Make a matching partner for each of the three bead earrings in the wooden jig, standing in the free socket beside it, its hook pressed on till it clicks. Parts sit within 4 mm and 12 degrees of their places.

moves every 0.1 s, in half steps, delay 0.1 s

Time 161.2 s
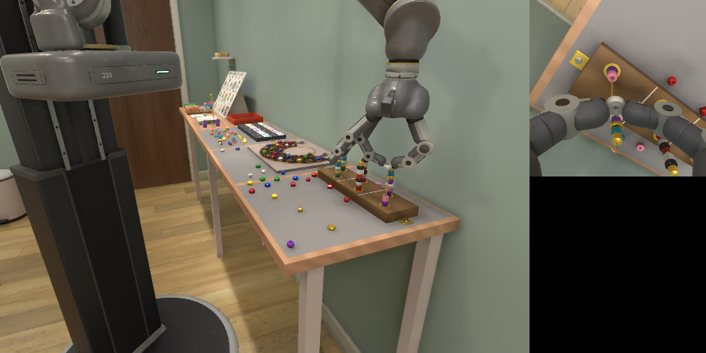C522 R565554401498600502418497557010t500481658i530610668m500514660r470611668e496425433

R500502500
hold
hold
R500506500
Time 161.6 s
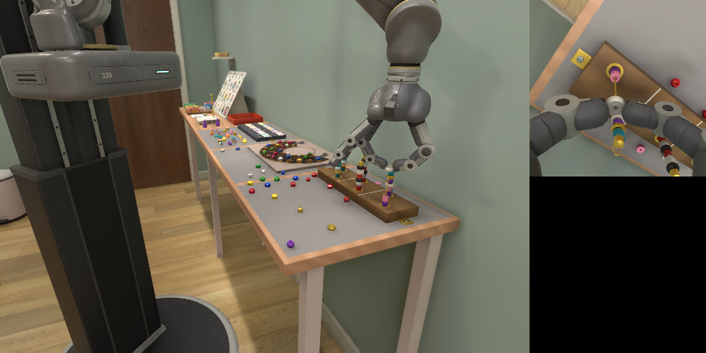C522 R565556401498600502417498555010t500481658i530610668m500514660r470611668e496426433

R499514501
R499516501
R500514500
R500516500
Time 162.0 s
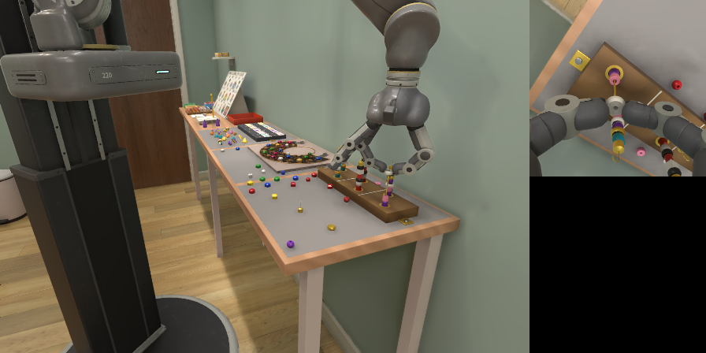C522 R565558402498600502417498556010t500481658i530610668m500514660r470611668e497427433

R500518500
R501526501
R501532501
R500536500
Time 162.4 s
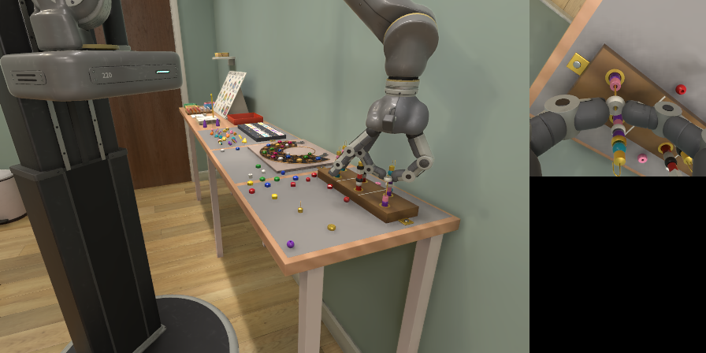C522 R566562402498600502417498556010t500481658i530610668m500514660r470611668e498430433

R499534499
R499526499
R499516499
R500506500
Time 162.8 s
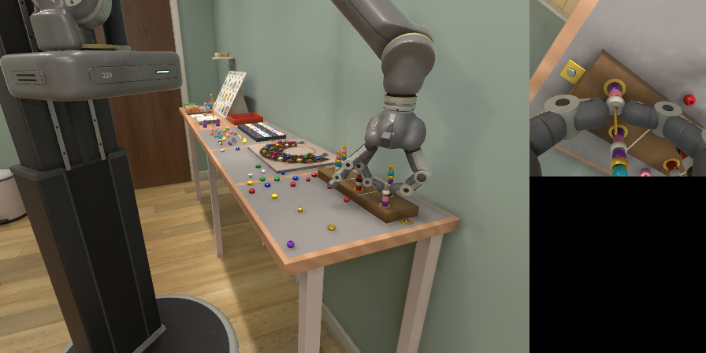C522 R565570402498600502417497556010t500481658i530610668m500514660r470611668e500435433

hold
hold
Rt500501499m500498499
Rt500499500m500499500
Rt500498500m500502500
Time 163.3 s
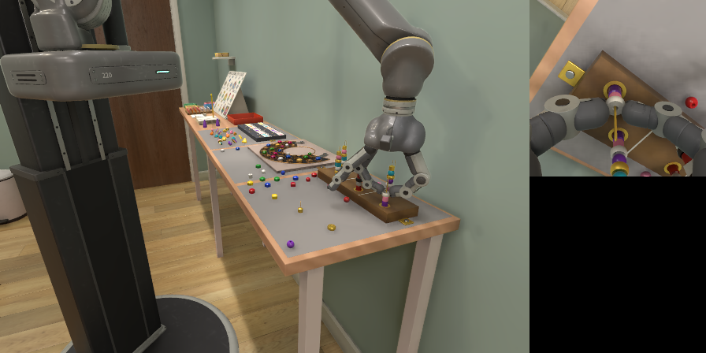C522 R566571402498600502417498556010t500481658i530610668m500514660r470611668e501435433

Rt500496500i500502499m500506500r500502499
Rt500491500i500506496m500512500r500505496
Rt500493500i500510493r500509493
Ri500510492r500509492
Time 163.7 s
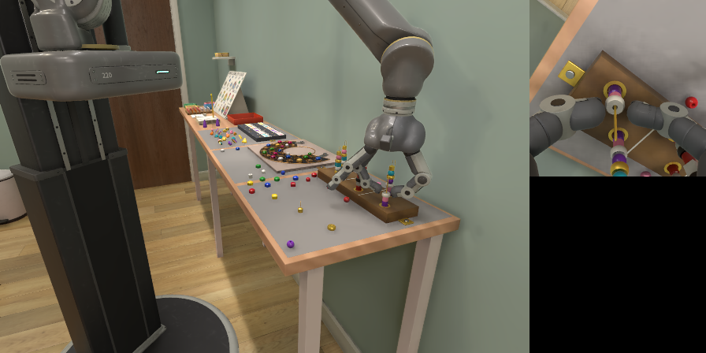C522 R566571402498600502417498556021t500476658i530614666m500520660r470614666e501435433

Rt500499500i500508493r500508493
Ri500504496r500505495
Ri500503497r500504497
Ri500503497
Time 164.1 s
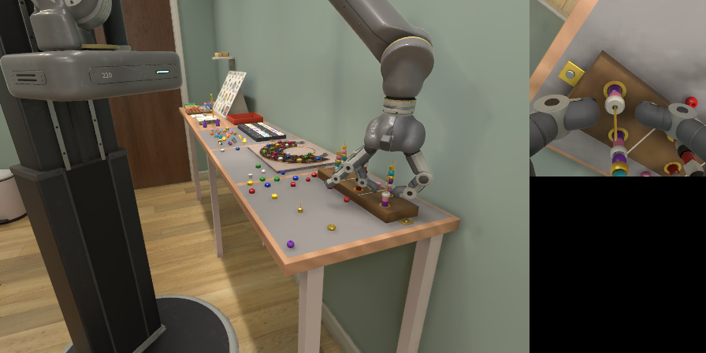C522 R566571402498600502417498556029t500473658i530619662m500525660r470623658e501435433

hold
R497496497i500506494
R491488495
R473484485500502500500
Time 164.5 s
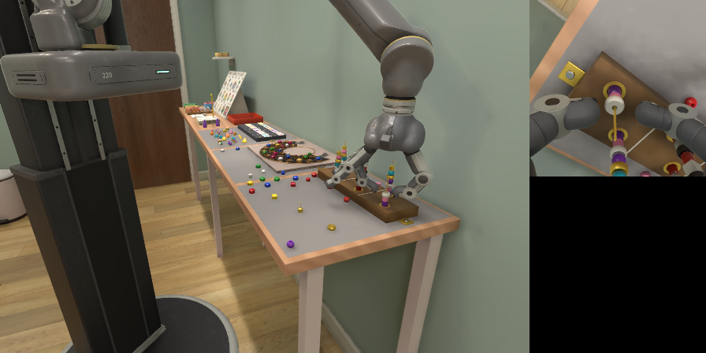C522 R565570401498600502417498556029t500473658i530618663m500525660r470625657e500435433

R448490471499506501500
R426498459500508503500
R416504452501508501500
R411508449501510501500
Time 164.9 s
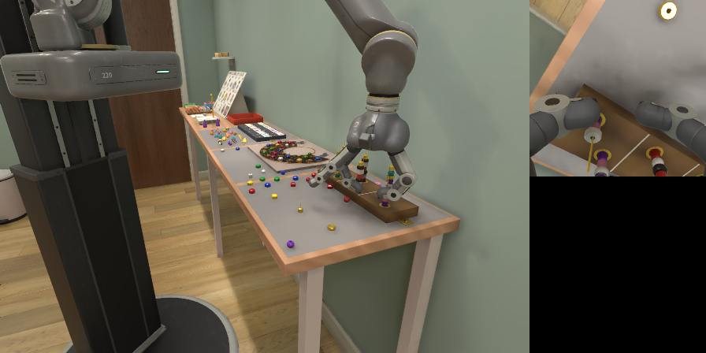C522 R553568395498600502420497559029t500473658i530619662m500525660r470625657e498429432

R409512451501510501500e492468462
R409512451501510501500e493470458
R409510451500510503500e494474456
R412512451500508503500e496480455
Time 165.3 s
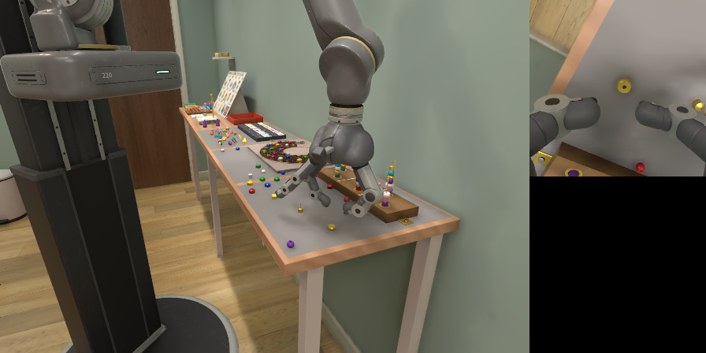C522 R532571384498600503424496565029t500473658i530619662m500525660r470625657e496421424

R415514453501508501500
R425516457501508501500
R438518467500506503500
R458520477500504503500
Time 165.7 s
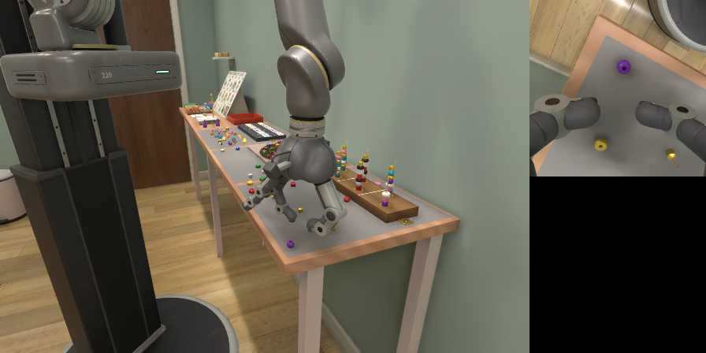C522 R515574374497600504428495570029t500473658i530619662m500525660r470625657e495417412

R480520489
R493514496500502500500
hold
hold
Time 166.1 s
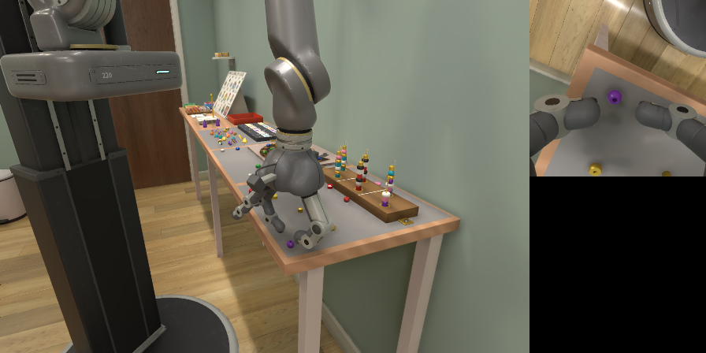C522 R511578372497600504430495571029t500473658i530619662m500525660r470625657e496419407

hold
hold
R500508500t500505500m500495500
R501516501
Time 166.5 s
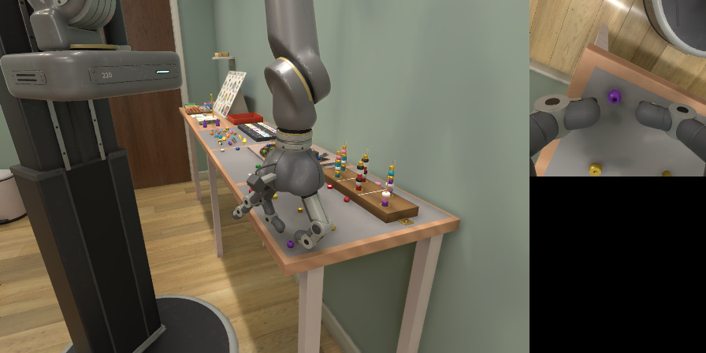C522 R511578372497600504430495571028t500473658i530619662m500525660r470625657e496419407

R501520501m500495500
R500518500t500503500m500495500
R499512499t500503500m500495500
R500506500t500503500m500495500
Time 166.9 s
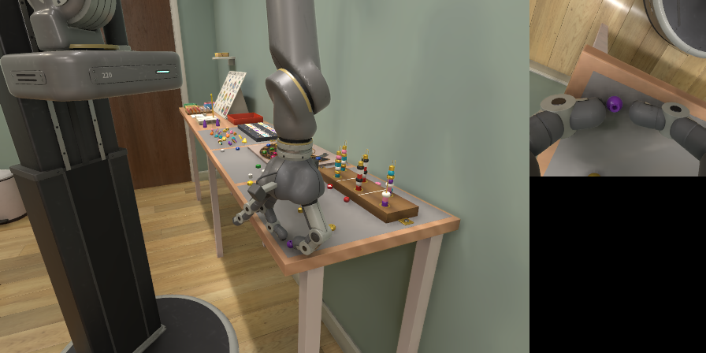C522 R511582372497600504430495571018t500478658i530619662m500519660r470625657e497422406

Rt500504500m500495500
Rt500504500m500495500
R500500500t500504500m500495500
Rt500504499m500495500
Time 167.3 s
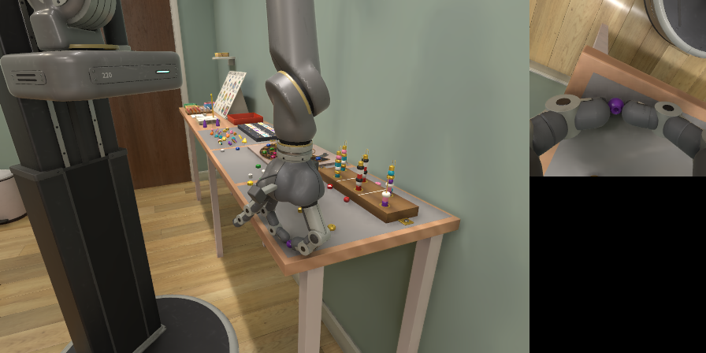C522 R511582372497600504430495571008t500482659i530619662m500513660r470625657e498422405

Rt500500499m500499499
Rt500501498i500503497m500497498r500497503
R500500500i500501499r500495504
R504490501t500503499i500499500m500496498r500494505
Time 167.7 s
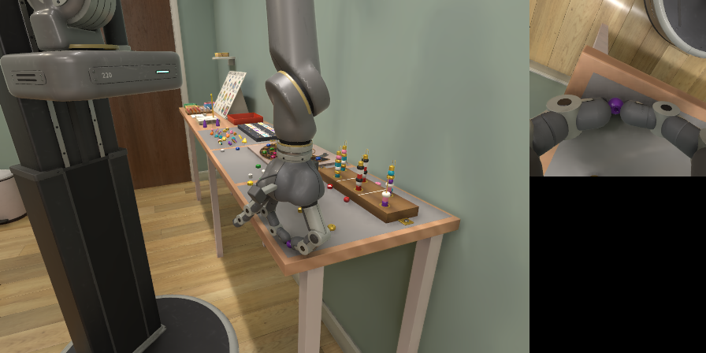C522 R511582372497600504430495571007t500482658i530618663m500512660r470624658e498422405

R513476507500498500500r500495504
R536462520500496500500i500501499r500493505
R559456533500492500500t500502499
R575454543499492501500r500494504
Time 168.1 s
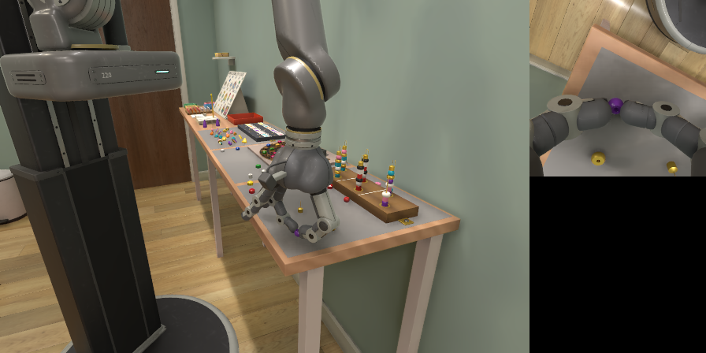C522 R517576375497600504428495569006t500482658i530613667m500512660r470616664e496420410

R585456547500492500500
R589456548499490499500i500504497r500497502
R589456548499490499500
R588456549500490500500
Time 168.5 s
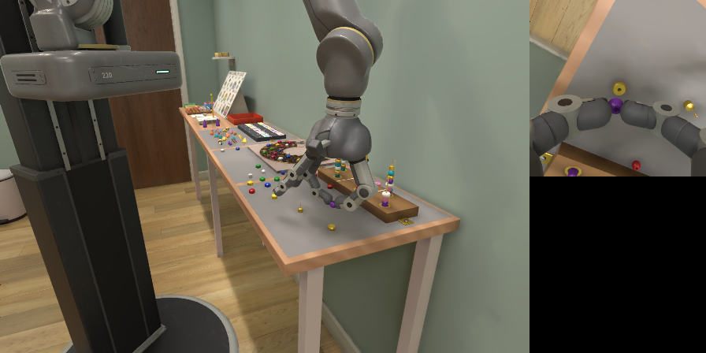C522 R535566385497600503423496564006t500482658i530613667m500512660r470612667e494419424

R588458549500490500500
R585460547500492497500
R582464544500492497500
R573472539500492500500
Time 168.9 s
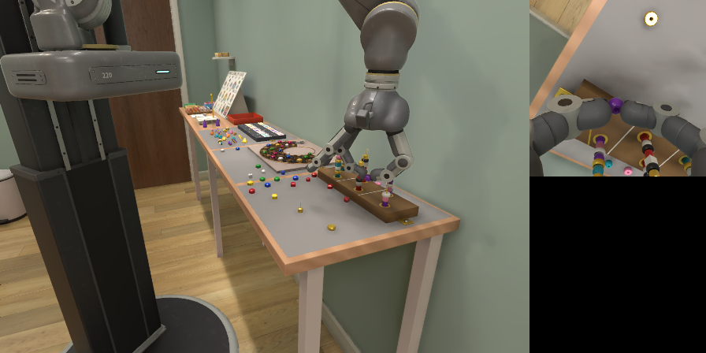C522 R554557396497600502419496559006t500482658i530615666m500512660r470611667e494421431

R558484532500494500500
R536500520
R516508509500498497500
R504508501
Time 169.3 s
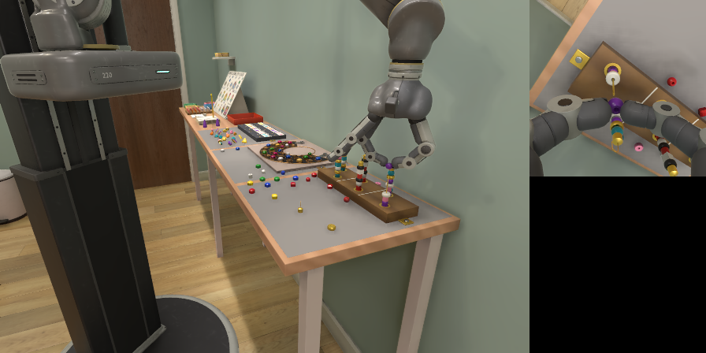C522 R565555402496600502417496556006t500482658i530615665m500512660r470611667e496425433

hold
hold
R499508499506500500500
R499516499511500500500
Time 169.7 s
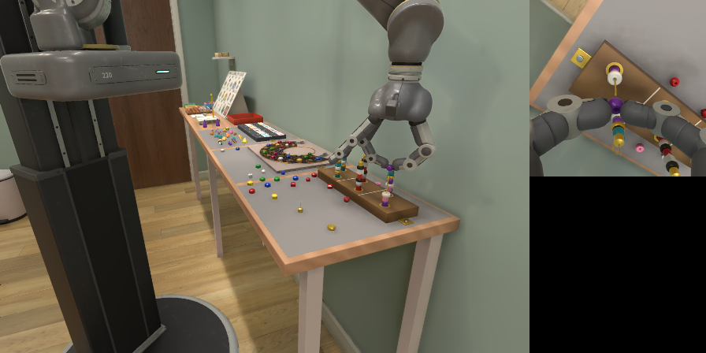C522 R566555402497600502417497555006t500482658i530615665m500512660r470611667e496426433

R500518497510500501500
R501516499506500500500
R499520501
R499526501500500500500
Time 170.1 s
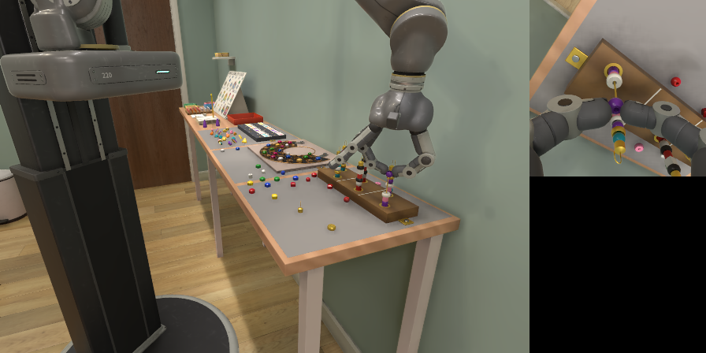C522 R566559401497600508417493555006t500482658i530615665m500512660r470611667e498428429

R500532500
R500534500
R500528500
R500518500
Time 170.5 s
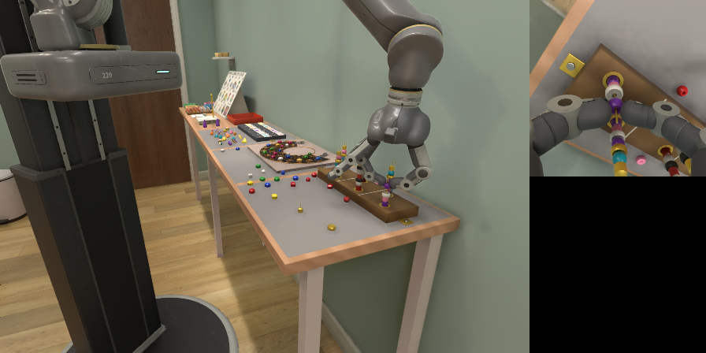C522 R566567402497600508417493555006t500482658i530615665m500512660r470611667e500432429

R499510499
hold
hold
R500498500
hold
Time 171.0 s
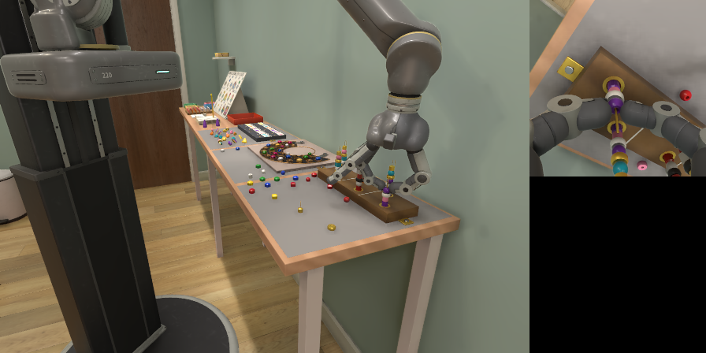C522 R566568402497600508417493555006t500482658i530615665m500512660r470611667e501434428

hold
Rt500501500i500501499m500497499
Rt500501500i500501500m500499500
Rt500498500m500502500
Rt500497500i500501499m500503500
Rt500495500m500505500
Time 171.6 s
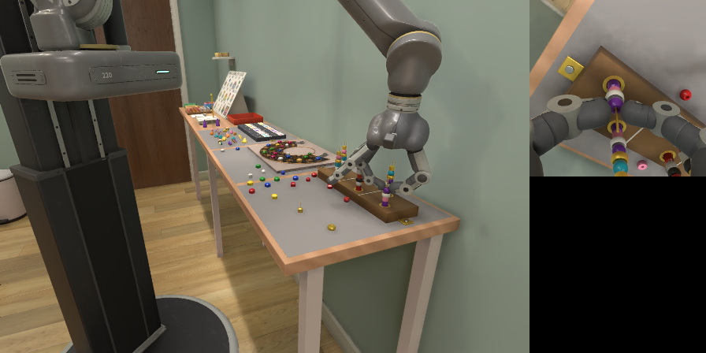C522 R566568402497600508417493555007t500482659i530614666m500513661r470611667e501434429

Rt500492500i500503498m500509500r500504497
Rt500493500i500506495m500510500r500509494
Ri500507494r500511492
Rt500497499i500506495r500509493
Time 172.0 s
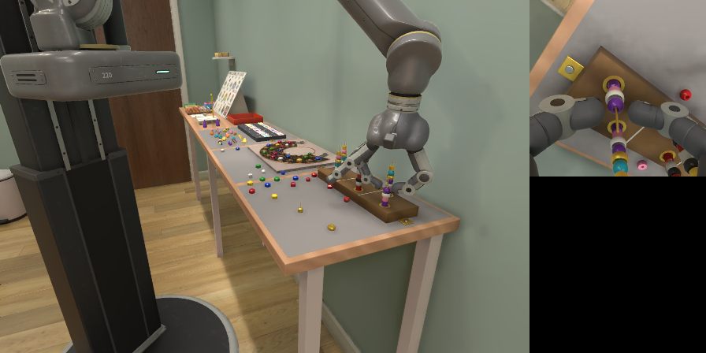C522 R566568402497600508417493555022t500476658i530618663m500521661r470614665e501434429

Ri500505496
Rt500499500i500505496r500504496
Ri500504496m500500499r500505496
hold
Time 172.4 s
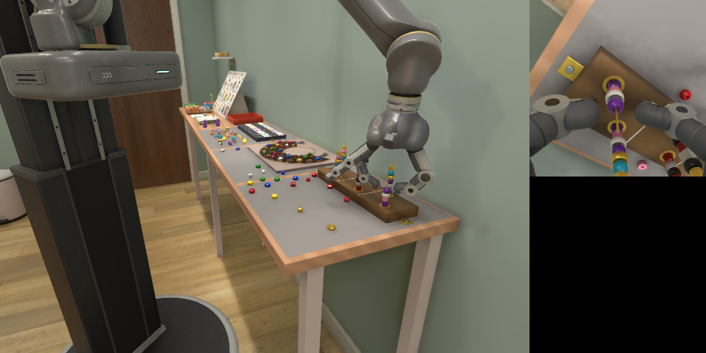C522 R566568402497600508417493555028t500473657i530622659m500525661r470621660e501434429

hold
R500494500i500504496r500501499
R500484500
R494466497500504500500
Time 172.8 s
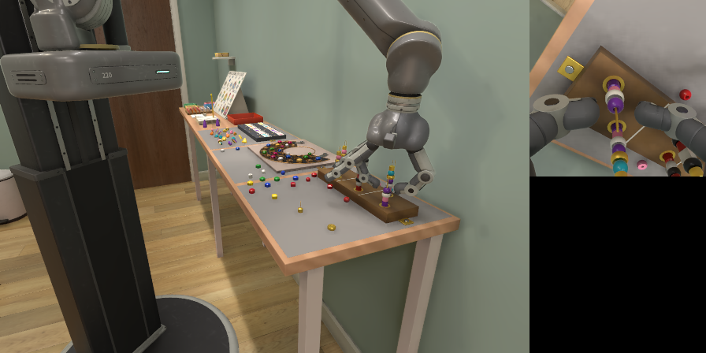C522 R566568402497600508417493555028t500473658i530621660m500524660r470625657e501434429

R486448492499510501500
R464456483499516501500
R435492472499520501500
R421524464496524502500
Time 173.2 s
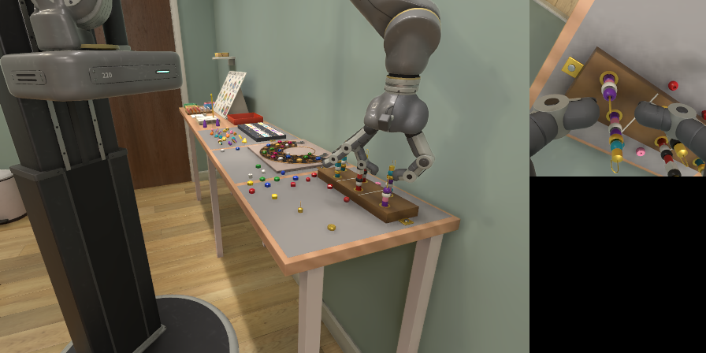C522 R562559400497600507421493561028t500473658i530621660m500524660r470625657e497426430

R420542463496524502500e495488490
R424550467497522503500
R428552468497520503500
R440548474499518501500
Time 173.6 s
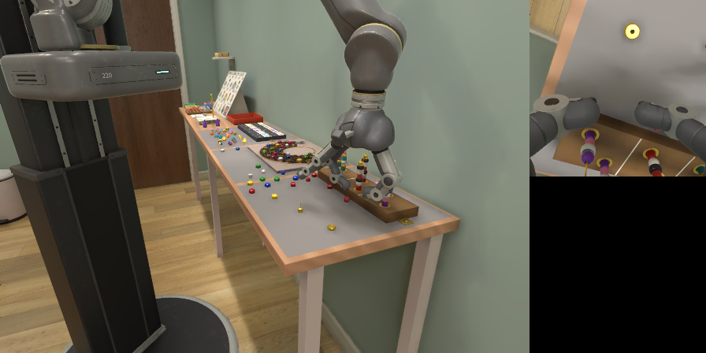C522 R545567392498600506433494574028t500473658i530621660m500525660r470625657e496423428

R453542480499516501500
R470532485499512501500
R486524495
R496514499
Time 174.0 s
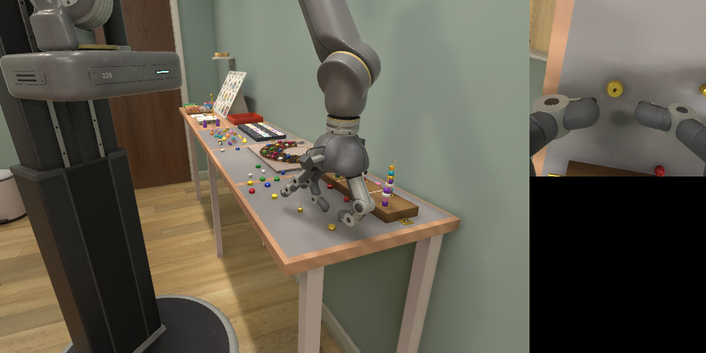C522 R534576388497600505442495582028t500473658i530621660m500525660r470625657e498425425

R499506499
hold
R500500500500502500500
hold
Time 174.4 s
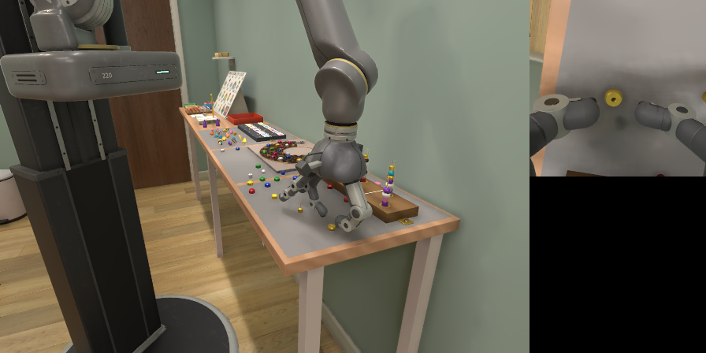C522 R533578388497600505443494582028t500473658i530621660m500525660r470625657e499427424

hold
R501506499t500505500i500503497m500495500
R501514499
R500518500t500505500
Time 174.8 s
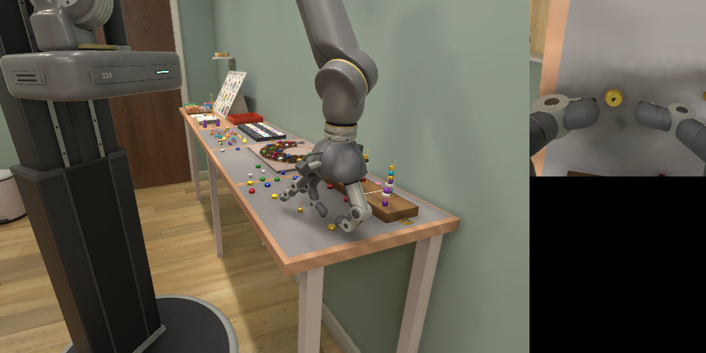C522 R533579388497600505443495582027t500473658i530621660m500524660r470625657e499427424

R500518500t500504500m500495500
R500514500t500503500m500495500
Rt500503500
R499502501t500504499m500495500
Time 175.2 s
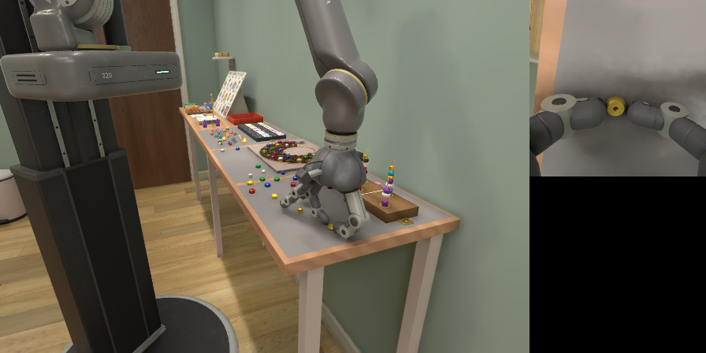C522 R533583387497600505443494582016t500478658i530620661m500518660r470625657e500430423

Rt500504499m500495500
R500500500t500501499m500499500
Ri500503497m500498499r500498502
Ri500500499m500498498r500495505
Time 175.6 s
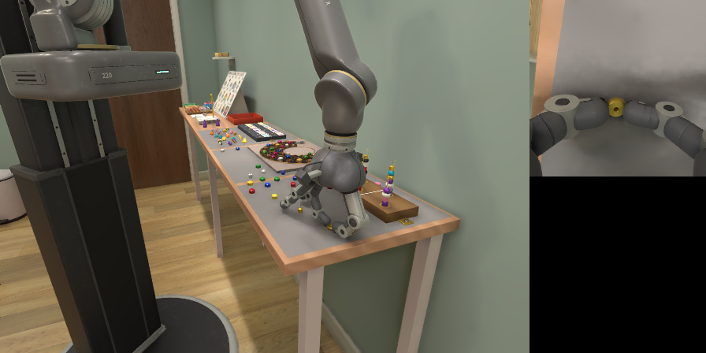C522 R533583387497600505443495582011t500481658i530620661m500515660r470625657e500430423

Rt500502499i500499501m500496498r500494505
R500498500i500499501r500495504
R500490500500498500500m500497499r500496503
R501478501500496500500r500495504
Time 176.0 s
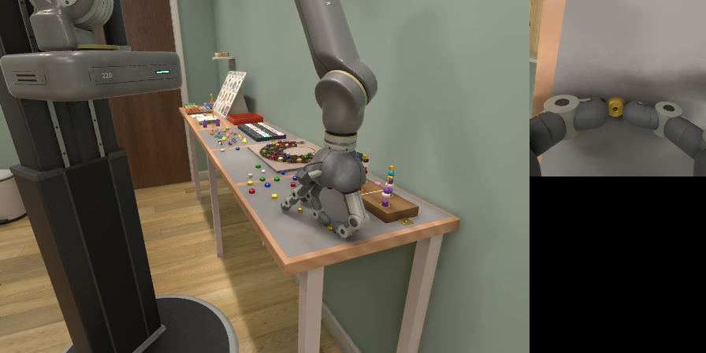C522 R533583387497600505443495582010t500480658i530617664m500514660r470619662e500430423

R513458507499492499500i500499500r500495504
R527442512497486500500
R545436520499480501500
R562440528500478500500i500495503m500497499
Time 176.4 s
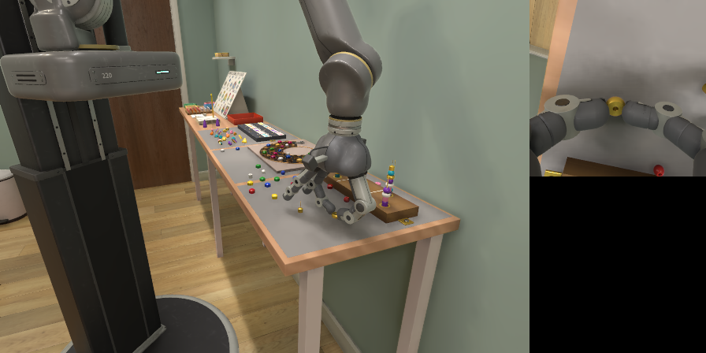C522 R537574389497600504438496578010t500481658i530616664m500514660r470614666e497425427

R570442530499478499500
R572446532499478499500
R572454532499478499500
R569460529499480499500
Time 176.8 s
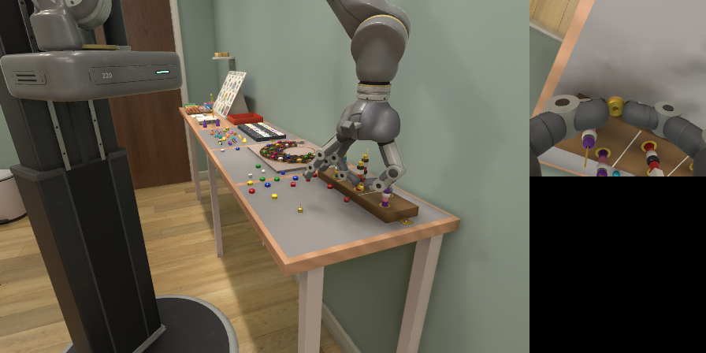C522 R551561395497600503425496567010t500481658i530612667m500514660r470613666e495422432

R557470526499484499500
R545482520501488499500
R527498512
R511508502500498500500
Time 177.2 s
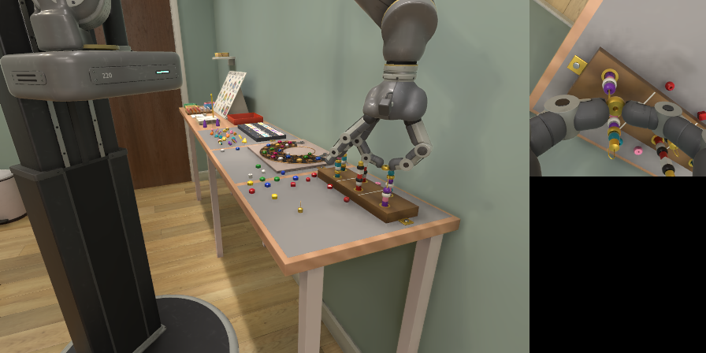C522 R564554401498600502417497556010t500481658i530611667m500514660r470613666e495425433

R503508500
R501502501500498497500
hold
hold
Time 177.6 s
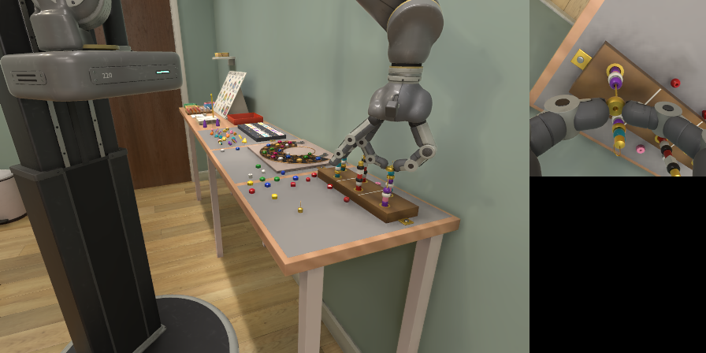C522 R566556401498600502417497555010t500481658i530611667m500514660r470613666e496426433

R499506501
R499514501
R499516499
R499514499
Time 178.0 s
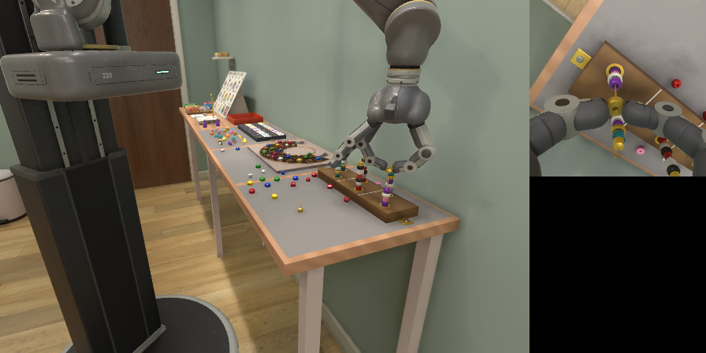C522 R566557402498600502417498555010t500481658i530611667m500514660r470613666e497427433

R500514500
R500516500
R500522500
R500526500
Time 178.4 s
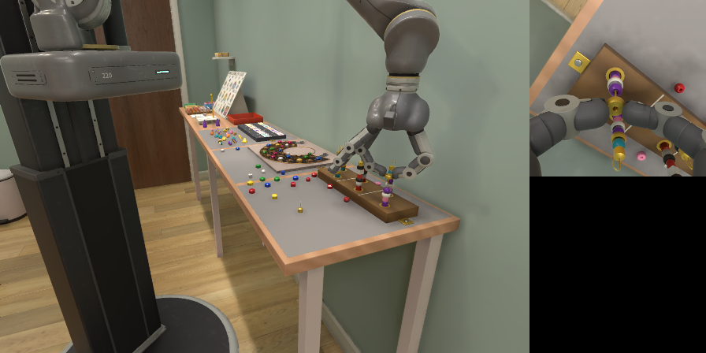C522 R566561401498600502416498555010t500481658i530611667m500514660r470613666e498429433

R500522500
R500516500
hold
hold
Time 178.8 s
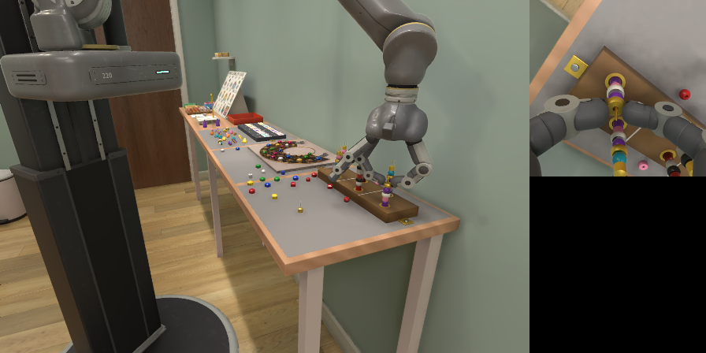C522 R566565402498600502416498555010t500481658i530611667m500514660r470613666e499432433

hold
hold
Rt500501500m500498499
Rt500499500m500499500
Rt500498500m500502500
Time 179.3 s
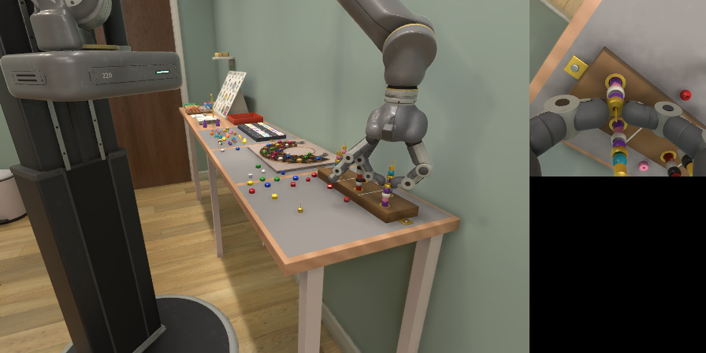C522 R566566402498600502417498555010t500480658i530611667m500514660r470613666e499432433

Rt500497500m500503500
Rt500491500i500505496m500511500r500505496
Rt500493500i500509493m500510500r500508494
Rt500495500i500510493r500509493
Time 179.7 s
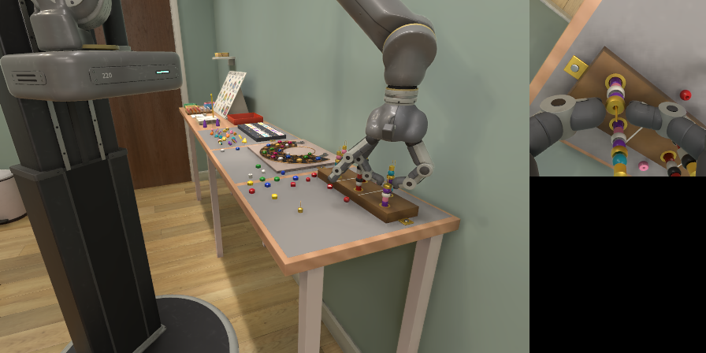C522 R566565401498600502417498555020t500476658i530613665m500519660r470615665e499432433

Ri500509494r500507494
Ri500505496r500504496
Ri500502498
Ri500501499r500504496
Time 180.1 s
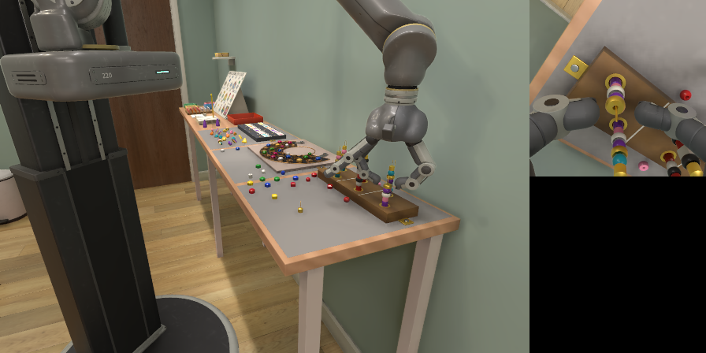C522 R566565401498600502417498555028t500473658i530622659m500524660r470621660e499432433

Ri500503497r500505496
R500494500i500503497
R500484500i500505496
R500466503503510503500
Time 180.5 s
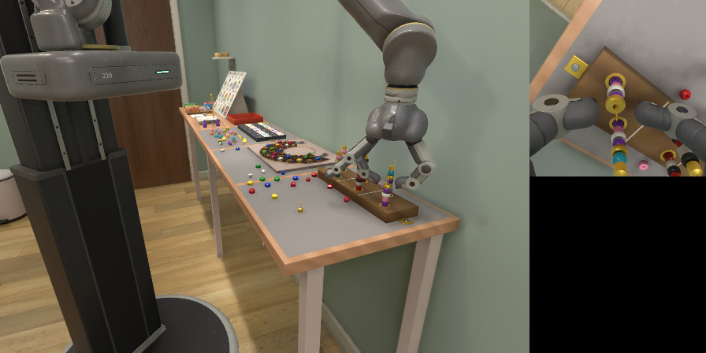C522 R566565402498600502417498555029t500472658i530620661m500525660r470624658e499432433

R503444508507524504500i500505496
R512436525513536507500i500503497
R524442550517546508500i500501499
R536458570519552506500
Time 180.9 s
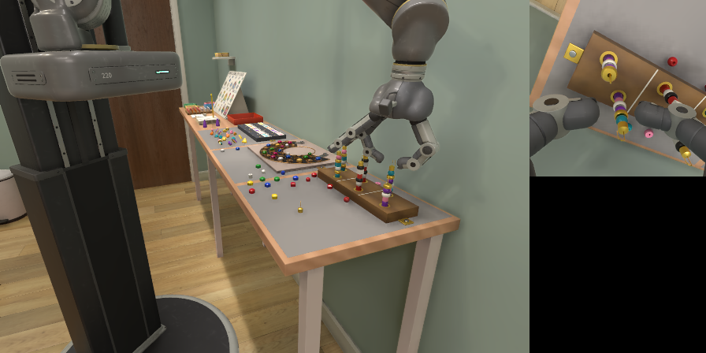C522 R568553406496599509430491571029t500472658i530624657m500525660r470625657e497427432

R541474582520552505500
R541492585519546504500
R540508584514536500500
R532534571510522498500
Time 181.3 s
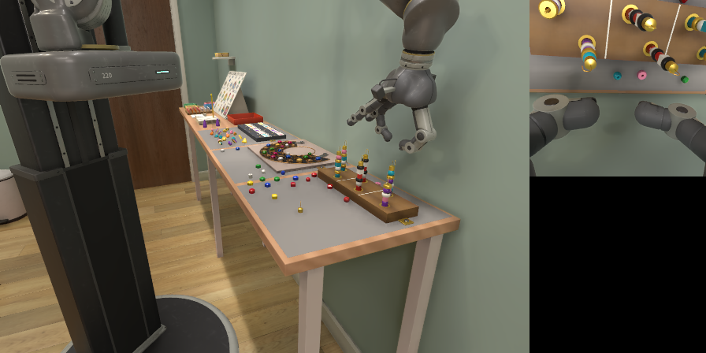C522 R577548424499597523461478589029t500472658i530625657m500525660r470625657e497427432

R521564547504510498500
R512584522
R504590507
R500580500
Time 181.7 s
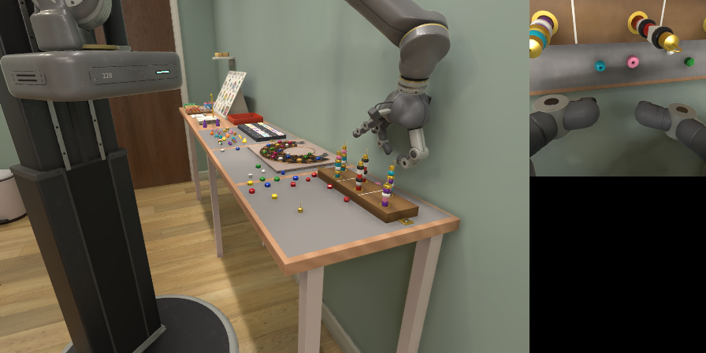C522 R581563433501597526467476591029t500472658i530625657m500525660r470625657e501438434

R500566497
R499548499
R499530499
R500514500
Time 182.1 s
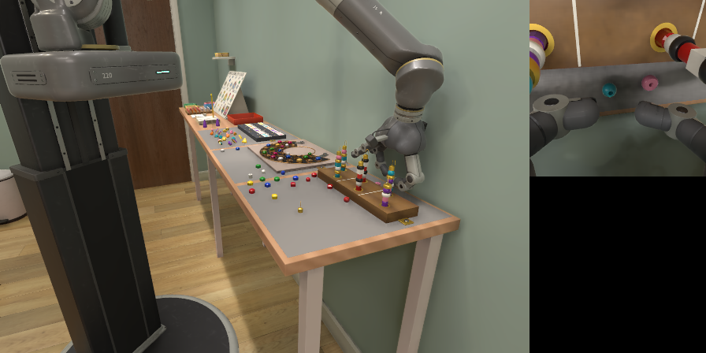C522 R581576433501597526467476591029t500472658i530625657m500525660r470625657e504448433

hold
hold
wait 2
R500508500t500505500m500496500
R499516501m500495500
